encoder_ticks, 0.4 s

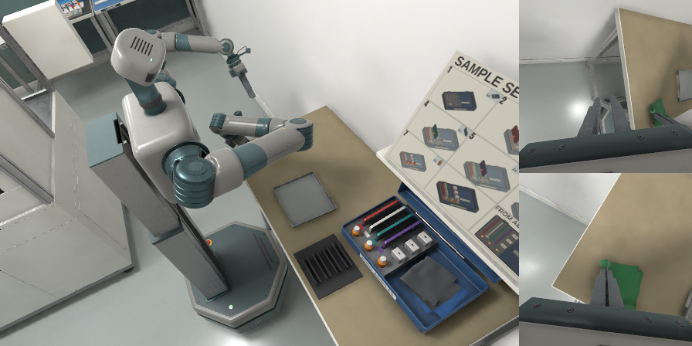R joints 69 -16 -109 115 47 -98 114, 321 196 36, 36 10 -93, 34 -94 3, 2. L joints 62 89 -79 110 107 -58 14, 461 470 117, 14 -42 -89, 0 -90 43, 23. Torso joints 748. Base. Camera 135 -803 1078, 12 63 -77, 90 -40 -18
2832,1864,802,3354,2581,935,3343,2,2752,3056,1145,3297,3262,1388,2211,23,748,0,0,2048

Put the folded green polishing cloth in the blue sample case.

2866,1885,851,3406,2623,901,3349,2,2751,3056,1145,3297,3262,1389,2210,23,748,0,0,2048
